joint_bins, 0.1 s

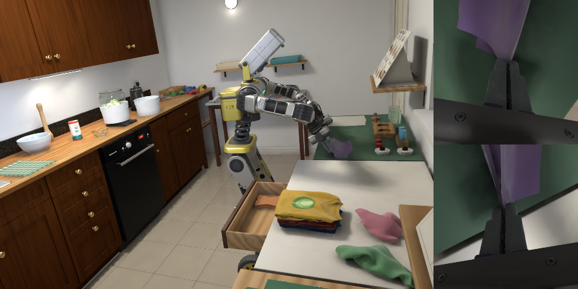R joints 80 24 -110 110 41 -77 15, 448 -69 844, 51 -6 -86, 85 -9 51, 2. L joints 63 48 -89 113 36 -67 -20, 472 166 843, 51 -5 -86, -85 9 -51, 2. Torso joints 426. Base. Camera 364 -1817 1501, -28 91 -31, 96 25 -14

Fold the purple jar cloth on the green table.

125 127 125 130 119 125 134 0 124 130 127 131 117 130 134 0 128 128 128 128
